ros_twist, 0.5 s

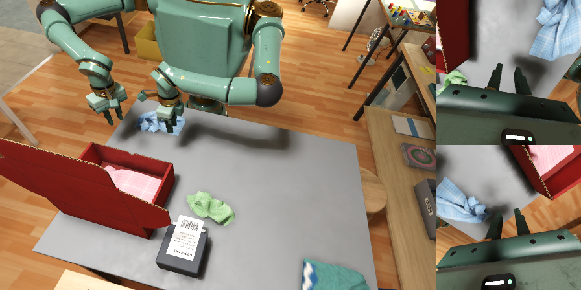R 479 -150 155, 2 0 -100, 93 -36 2, 26. L 417 38 137, 2 0 -100, -99 -12 -2, 26. Base. Camera 920 361 784, -59 -17 -79, -35 93 6

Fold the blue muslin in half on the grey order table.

right_twist: {linear: {x: -0.077, y: -0.029, z: -0.041}, angular: {x: -0.01, y: 0.01, z: -0.36}}
right_gripper: {position: 0.026}
left_twist: {linear: {x: -0.089, y: -0.032, z: -0.088}, angular: {x: 0.00, y: 0.02, z: 0.00}}
left_gripper: {position: 0.026}
cmd_vel: {linear: {x: 0.000, y: 0.000}, angular: {z: 0.000}}
